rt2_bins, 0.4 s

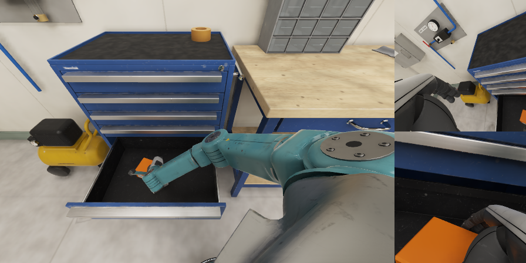R 658 -151 125, 47 25 -85, 47 -89 0, 86, tips 15 -8 124, 20 92 126, 3 92 125. L 473 -20 910, 0 0 -100, -100 0 0, 96, tips 15 12 123, 21 -106 124, 4 -106 125. Head -45 46. Camera 224 -57 789, 49 -49 -72, -71 -71 0

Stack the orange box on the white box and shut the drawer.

0 127 129 114 128 128 128 67 128 128 128 128 127 128 128 128 128 128 128 128 128 128 128 0 128 128 128 128 128 128 128 128 128 128 128
